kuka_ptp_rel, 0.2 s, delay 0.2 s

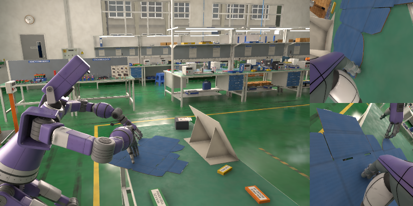R joints 106 35 -87 102 72 -55 -15, 522 -26 24, 17 -17 -97, 21 97 -13, 96, tips 15 -12 123, 19 100 126, 4 106 125, -13 107 122. L joints 94 68 -76 97 64 -40 -28, 588 345 21, 33 39 -86, -61 79 12, 96, tips 15 12 123, 20 -104 125, 4 -106 125, -13 -107 122. Torso joints 346. Base. Camera 332 -1288 691, 25 94 -24, 97 -26 -2

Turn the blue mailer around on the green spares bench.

R: PTP_REL {A1 -0.06, A2 -0.02, A3 0.03, A4 0.18, A5 -0.10, A6 -0.03, A7 0.35}
R: SET_index({index_x 1.0, index_y 0.0, index_z 0.0})
L: PTP_REL {A1 0.07, A2 -0.34, A3 0.01, A4 -0.25, A5 -0.30, A6 -0.28, A7 0.29}
L: SET_index({index_x 1.3, index_y -1.6, index_z -0.8})
